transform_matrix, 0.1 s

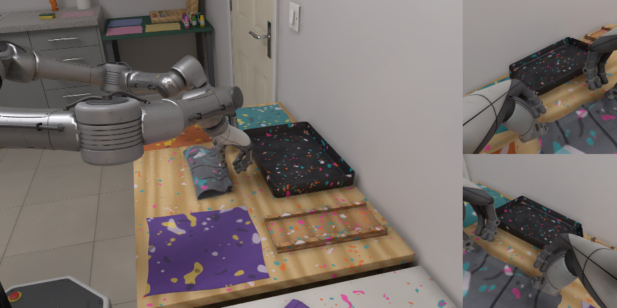R 712 -61 849, -15 21 -97, 99 0 -15, 16, tips 16 34 134, 25 67 135, 7 67 135, -11 68 131. L 715 87 850, -14 -21 -97, -99 -1 15, 19, tips 16 -33 134, 25 -68 135, 7 -68 135, -11 -68 131. Base. Camera 524 -1008 1427, 17 85 -49, 97 -22 -4
right matrix: 0.034 0.989 -0.146 0.712 0.977 -0.002 0.214 -0.061 0.211 -0.150 -0.966 0.849; gripper: 0.016; thumb: 0.016 0.034 0.134; index: 0.025 0.067 0.135; middle: 0.007 0.067 0.135; ring: -0.011 0.068 0.131
left matrix: 0.037 -0.989 -0.145 0.715 -0.977 -0.005 -0.213 0.087 0.210 0.149 -0.966 0.850; gripper: 0.019; thumb: 0.016 -0.033 0.134; index: 0.025 -0.068 0.135; middle: 0.007 -0.068 0.135; ring: -0.011 -0.068 0.131
base: 0.000 0.000 0.000

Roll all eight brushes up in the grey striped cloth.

right matrix: 0.023 0.995 -0.095 0.709 0.980 -0.004 0.197 -0.071 0.196 -0.098 -0.976 0.866; gripper: 0.019; thumb: 0.015 0.032 0.134; index: 0.025 0.068 0.135; middle: 0.007 0.068 0.135; ring: -0.011 0.068 0.132
left matrix: 0.027 -0.995 -0.099 0.713 -0.981 -0.008 -0.192 0.091 0.190 0.102 -0.976 0.866; gripper: 0.022; thumb: 0.016 -0.032 0.134; index: 0.025 -0.069 0.135; middle: 0.007 -0.069 0.135; ring: -0.011 -0.069 0.131
